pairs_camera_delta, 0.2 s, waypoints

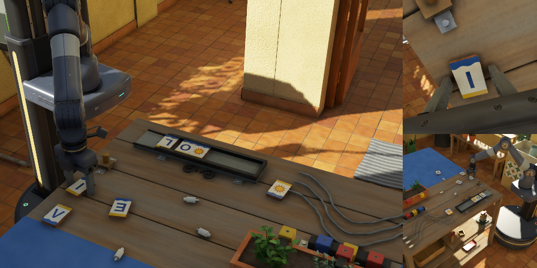R -330 140 1497, 0 84 55, 84 30 -46, 65. Base. Camera 962, 0 -83 -56

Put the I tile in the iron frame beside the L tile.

position x=+0 y=+0 z=+0 rotation rx=+0.1 ry=-0.2 rz=+0.3 grip=-25 | base forward=+0 left=+0 turn_left=+0.0
